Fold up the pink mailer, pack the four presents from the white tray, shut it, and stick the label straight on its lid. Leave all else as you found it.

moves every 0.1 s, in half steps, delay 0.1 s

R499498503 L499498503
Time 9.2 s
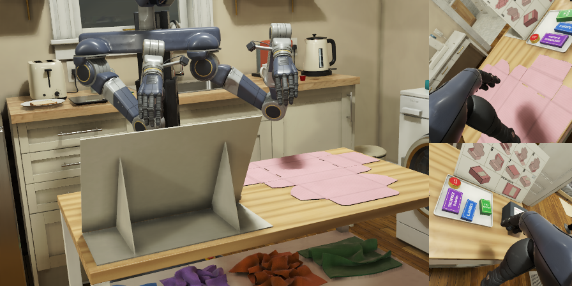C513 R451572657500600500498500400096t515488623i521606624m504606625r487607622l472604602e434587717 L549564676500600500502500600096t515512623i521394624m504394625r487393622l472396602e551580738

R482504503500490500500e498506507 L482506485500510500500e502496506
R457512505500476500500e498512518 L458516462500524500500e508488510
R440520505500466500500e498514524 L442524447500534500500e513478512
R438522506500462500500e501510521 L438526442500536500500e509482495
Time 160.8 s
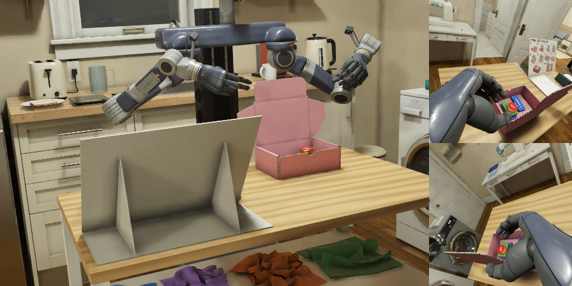C513 R518548670585534541539514409056t515511624i524582625m506582625r490540566l479539559e410572710 L602556701422559479481508598026t515473624i521432625m504433625r488433621l472430609e627579797

L499538503500500500500e483520511
L498512501
hold
hold
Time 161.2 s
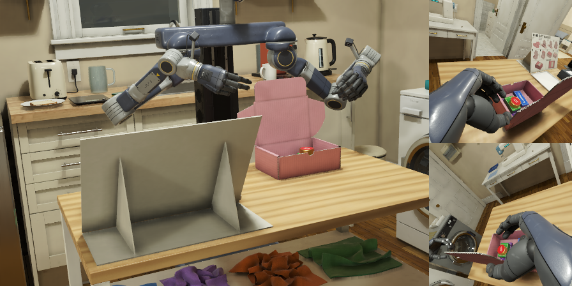C513 R518548670585534541539514409056t515511624i524582625m506582625r490540566l479539559e410572710 L602565702422558479481509598026t515473624i521432625m504433625r488433621l472430609e623584799

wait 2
Lt500504501i500495502m500497501
Lt499516502i501482502m501488502r500512493l502505499
Lt500529501i502472501m501474502r501523476l506523488
Lt500532498i502472498m502468500r502526457l507532469
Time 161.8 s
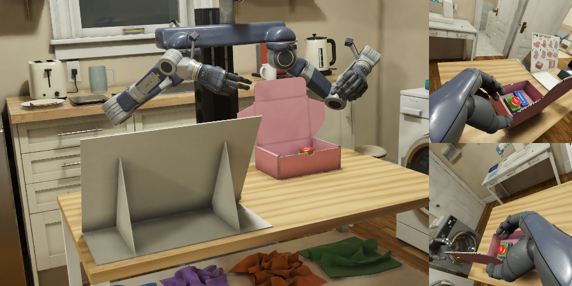C513 R518548670585534541539514409056t515511624i524582625m506582625r490540566l479539559e410572710 L602565701422559479481508598045t515483626i522420628m504425627r488440617l473433609e623584799

Lt500524496i501480496m502474498r501514455l504522458
Lt500512497r501504474l501508467
Lr501499489
Lr500499496l501500496
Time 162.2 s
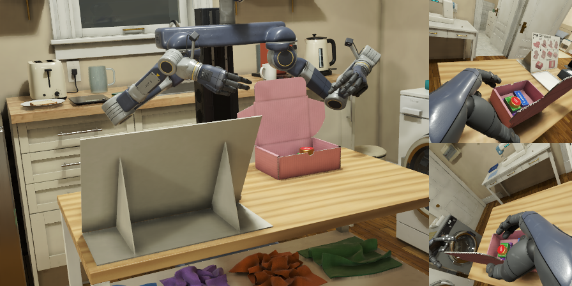C513 R518548670585534541539514409056t515511624i524582625m506582625r490540566l479539559e410572710 L602565701422559479481508598096t515512623i523395624m506395626r490461570l479462565e623584799

Lm500499500l501500498
R504500505t500504500i500496500m500496500 L496502501t500496501i500507501m500504500l500499497
R523508517t500505500i500495500m500495500 L488510496t500488502i500516502m500511500
R543518529497502499500t500505500i500495500m500495500 L480518493500502500500i500515501m500511500l500500498
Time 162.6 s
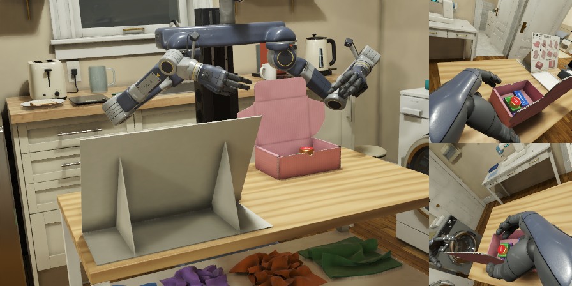C513 R519548671585534541539514409052t515513624i524580625m506580626r490540566l479539559e410572710 L601565701422559479481508598096t515510624i523399625m506396625r490460566l479461561e623584799

R547518529t500504500i500495500m500495500 L483514496t500488500i500512500m500512500
R541514523t500504500i500495500m500495500 Lt500491500i500510500m500512500
R536514521t500504500e508494482 L498500501t500491500i500511500m500512500
R530512518 Lt500489500i500512500m500512500
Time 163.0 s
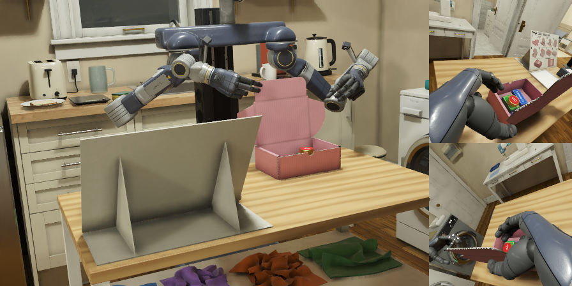C513 R529552676585534540538513408041t515518624i524574625m506574625r490540566l479539559e412573707 L599568700421559480482508598065t515495625i523416626m506413626r490460566l479461560e622586799

R518506513t501514498i499492499m500493498r500500498l500500498 Lt500490500i500506500m500512500
Rt500503499i500498499m500498499r499500500l500501500 Lt500491500i500505500m500505500
Rt500498500i500501500m500501500r500500501l500500501 L499498503t500492500m500505500
Rt499494501 Lt501492499i500507499m500506499r500500499l500500499
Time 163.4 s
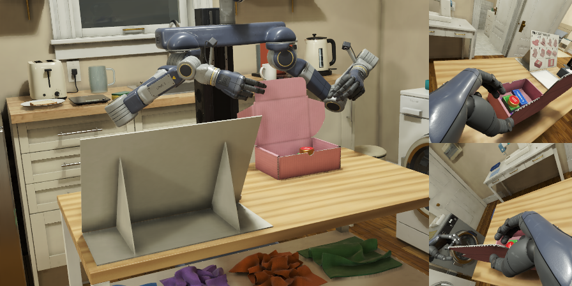C513 R532554678585534540538513408028t516526623i523569625m506569624r490540565l479539559e413572705 L599568700422559480481508598043t515483625i523426626m506424626r490460566l479461560e622586798

Lt500498500i500501500m500503500r501500500l501500500
Rt500503500i500497500m500496500 Lt500490498i500504499m500505499r500500499l500500499
Rt500505500i500495500 Lt499501500i500498500m500499500r500500501l501500500
Rt500505500m500496500
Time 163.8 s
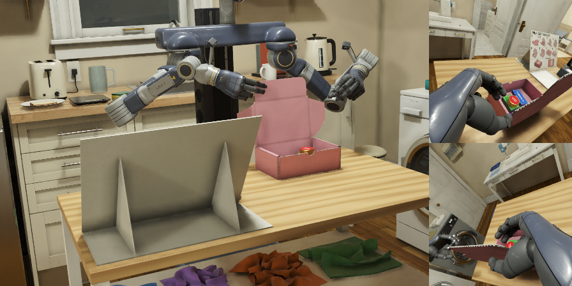C513 R532554678585534540538513408032t515523624i523570625m506570625r490540566l479539560e413572705 L599568700422559480481508598030t515475624i523430625m506430625r490460566l479461559e622586799

Rt500504500i500495500m500496500
Rt500504500i500495500m500496500 Lt500502500
Rt500504500i500495500m500496500
Rt500504500i500495500m500496500
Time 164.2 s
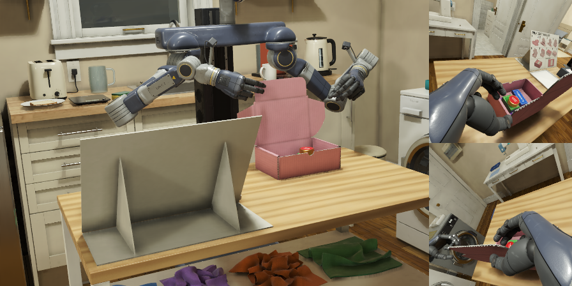C513 R532554678585534540538513408020t515529624i523563625m506564625r490540566l479539560e413572705 L599568700422559480481508598036t514479624i523428625m506428625r490460566l479461559e622586799

Rt500504500i500495500m500496500
Rt500504500i500495500m500496500
Rt500504500i500495500m500496500
Rt500504500i500495500m500496500
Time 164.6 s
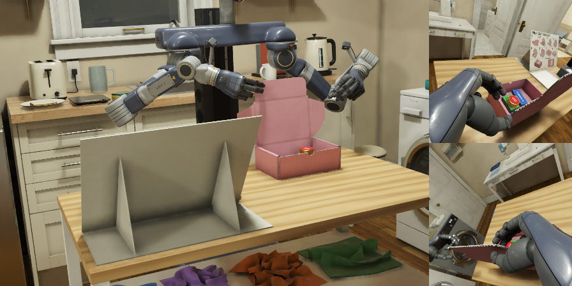C513 R532554678585534540538513408010t515534624i523557626m506559625r490540566l479539560e413572705 L599568700422559480481508598036t515479624i523428625m506428625r490460566l479461559e622586799

Rt500504500i500495500m500496500
Rt499504500i500495500m500495500
Rt499504500m500495500
Rt500501500i500499500m500499500
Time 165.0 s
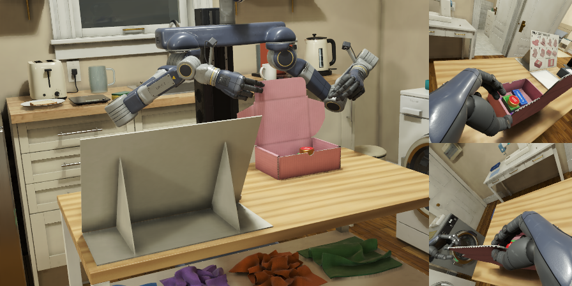C513 R532554678585534540538513408002t515537625i524552626m506556626r490540566l479539560e413572705 L599568700422559480481508598036t515479624i523428625m506428625r490460566l479461559e622586799

Rt502517493i498492496m500493495r500500498l500500498
R500500500503500501500t505533483i496484492m499486491r500500497l501500497
R503500497513500506500t507541474i494479488m498480487
R503500490525500510500t507539475r500500497l501501497
R502502489530500512500t508539476i497478488r500500497
